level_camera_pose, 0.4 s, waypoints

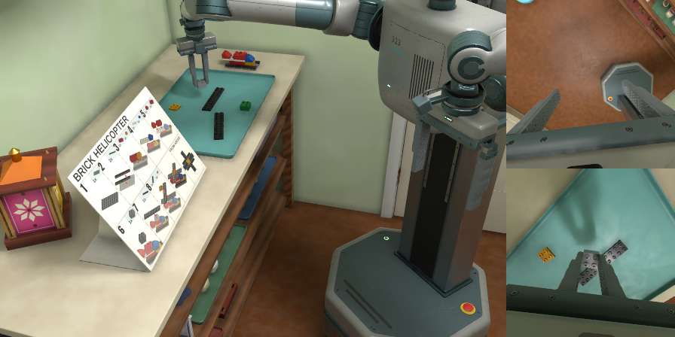R -228 886 1726, 0 100 0, 92 0 38, 31. L 333 651 808, 0 100 0, -51 0 86, 128. Base. Camera 1757, -3 60 80, 100 5 0
R443721681500600500592500538031 L583663452500600500449500586128 B500500500

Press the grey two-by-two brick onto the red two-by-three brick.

R465717720500600501600500497000
